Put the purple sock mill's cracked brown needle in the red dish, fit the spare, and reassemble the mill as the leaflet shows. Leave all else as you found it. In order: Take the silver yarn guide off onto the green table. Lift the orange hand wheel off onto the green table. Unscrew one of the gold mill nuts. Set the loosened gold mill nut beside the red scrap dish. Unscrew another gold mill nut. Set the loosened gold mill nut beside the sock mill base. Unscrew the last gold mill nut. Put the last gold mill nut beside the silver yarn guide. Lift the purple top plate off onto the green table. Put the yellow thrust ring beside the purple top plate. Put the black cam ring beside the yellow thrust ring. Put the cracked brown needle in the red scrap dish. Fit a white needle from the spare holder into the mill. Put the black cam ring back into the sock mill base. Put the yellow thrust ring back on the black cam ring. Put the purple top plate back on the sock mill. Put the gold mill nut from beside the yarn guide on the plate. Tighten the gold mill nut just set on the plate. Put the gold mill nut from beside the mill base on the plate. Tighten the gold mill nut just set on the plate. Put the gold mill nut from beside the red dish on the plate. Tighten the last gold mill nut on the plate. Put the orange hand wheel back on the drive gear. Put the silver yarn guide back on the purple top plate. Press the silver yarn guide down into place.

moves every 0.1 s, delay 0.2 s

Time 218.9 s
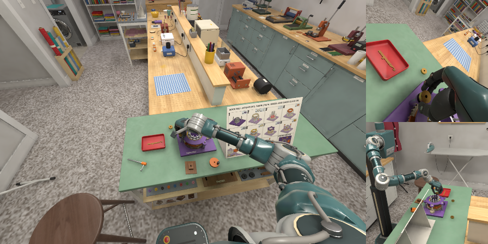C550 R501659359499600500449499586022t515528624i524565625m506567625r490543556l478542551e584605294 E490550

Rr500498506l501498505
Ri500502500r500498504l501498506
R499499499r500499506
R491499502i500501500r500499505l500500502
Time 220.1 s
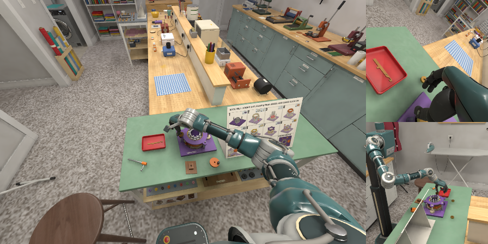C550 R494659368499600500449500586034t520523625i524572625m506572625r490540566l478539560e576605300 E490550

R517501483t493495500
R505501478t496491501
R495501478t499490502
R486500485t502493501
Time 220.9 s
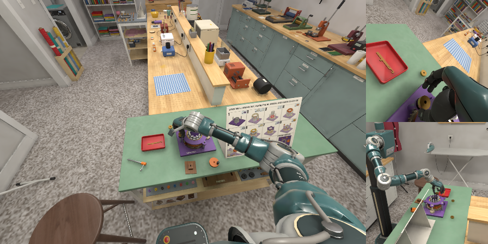C550 R496659362500600500449500586042t510514625i524572625m506572625r490540566l479539560e578607297 E490550

R503499521t502511499
R515499516t499511499e506491504
R523499507t494509499
R524500494t492503499
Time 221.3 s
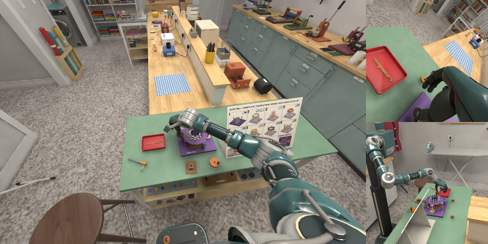C550 R494659368499600500449500586037t522520625i524572625m506572625r490540566l479539560e576606300 E490550

R518501484t492497500
R506502478t494492501
R495502478t498488502
R486501484t501488502
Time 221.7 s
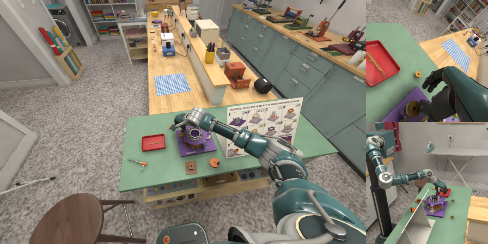C550 R501659367499600500450499586024t514533622i524572625m506572625r490540566l479539560e581604297 E490550

R480500492t505491502
R479500502t507496501
R483500511t508502501
R492499518t506507500
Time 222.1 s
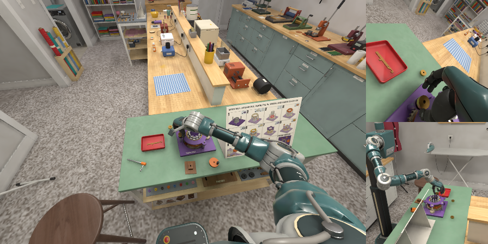C550 R497659362500600500449500586041t508516624i524572625m506572625r490540566l479539560e580606296 E490550

R503499522t503510500
R515499516t499511499
R523499507t494510499
R524500494t492504499
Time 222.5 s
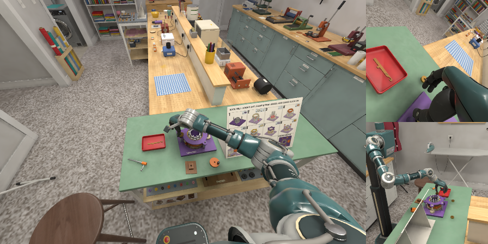C550 R494659368499600500449500586039t523518625i524572625m506572625r490540566l479539560e576606300 E490550

R518501484t490497500
R507502478t492491501
R496502478t496487502
R486501484t500487502e496503501
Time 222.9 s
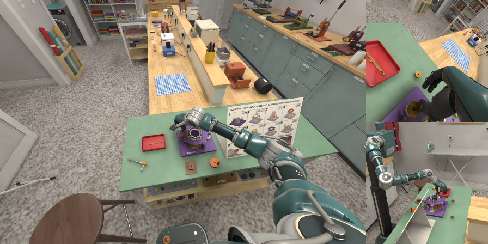C550 R501659367499600500450499586023t515533622i524572625m506572625r490540566l479539560e581605296 E490550

R480500492t504491502e489502506
R479500502t507496501
R483500511t508501501
R492499518t507507500
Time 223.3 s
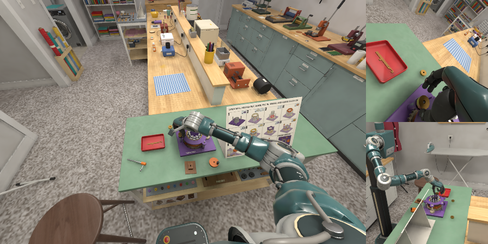C550 R497659362500600500449500586041t508516624i524572625m506572625r490540566l479539560e580606296 E490550

R503499522t504511500
R514499517t500512499
R523499508t494511499
R524500494t491505499
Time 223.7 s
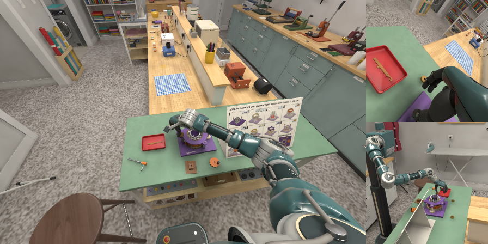C550 R494659367500600499449500586043t522514625i524572625m506572625r490540566l479539560e576606300 E490550

R519501484t490498500
R510502483t492493501
Rt497489502
Rt500490502
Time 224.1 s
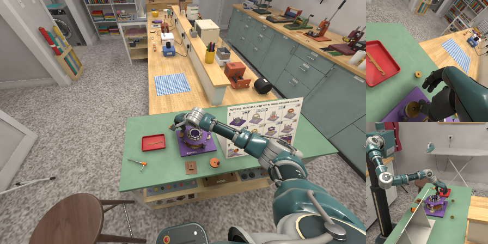C550 R501659367499600500450499586024t515533622i524572625m506572625r490540566l479539560e581605296 E490550

Rt502494501
Rt503497500
Rt503499500
Rt503500500
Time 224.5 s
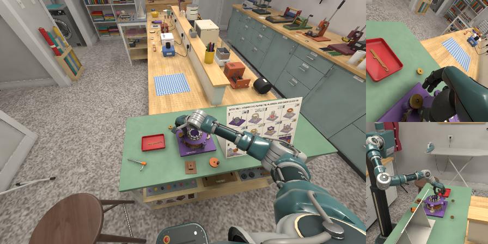C550 R502659365500600500449500586036t512521624i524572625m506572625r490540566l479539560e582605296 E490550

R496499493t503500500
R491500487t503501500
R485500487
R480500492t505502500
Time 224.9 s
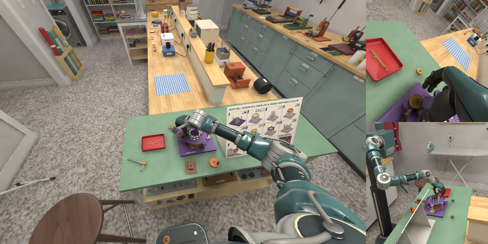C550 R501659364500600500449500586037t513520624i524572625m506572625r490540566l479539560e582605295 E490550

R479499502
R483499512t505506500
R492499519t502508500
R503499521t499509499
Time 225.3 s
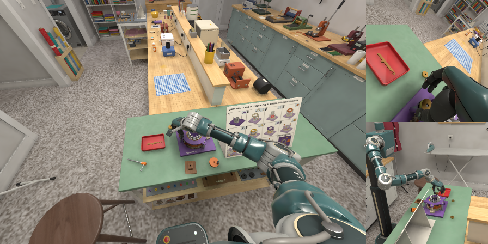C550 R495660362500600500449500586041t516516625i524572625m506572625r490540566l479539560e578607297 E490550

R515500514
R522500505t495503499
R521500493t494499500
R515501484t494494501e517496492
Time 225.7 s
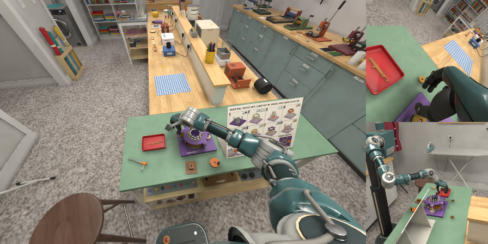C550 R496659369500600500449500586031t520526624i524572625m506572625r490540566l479539560e576606299 E490550

R505501479t496490502
R495502478t499488502
R486502483t501488502
R479500490t506490501
